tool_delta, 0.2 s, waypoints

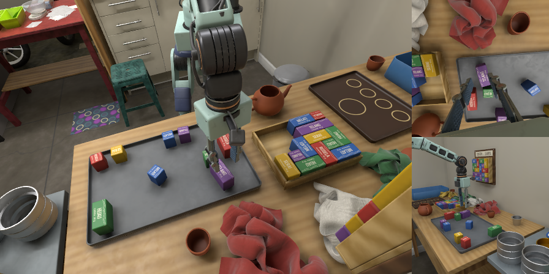R 10 453 320, 1 100 -1, -87 0 -49, 44. Camera 1352, -6 75 65, 100 8 0

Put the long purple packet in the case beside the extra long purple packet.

R496508506499499499500
